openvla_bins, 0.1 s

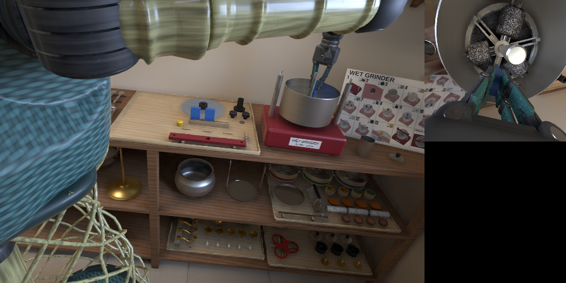R 425 -235 1085, -9 83 55, -81 -38 45, 13. Base. Camera 581, 10 -84 -54

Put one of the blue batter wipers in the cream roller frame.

127 132 130 128 128 128 0 128 128 128
